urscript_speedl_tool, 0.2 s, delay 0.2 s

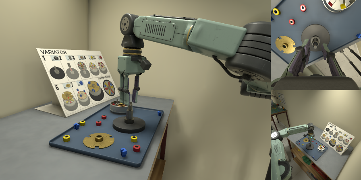R -11 164 594, 0 100 0, 77 0 64, 33. Base. Camera 273, 1 22 98, 100 -5 0

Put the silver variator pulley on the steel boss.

speedl(in_tool([0.134, 0.058, 0.012, 0.00, 0.00, 0.00]), a=5)
rq_move(79)
set_base([0.000, 0.000, 0.00])
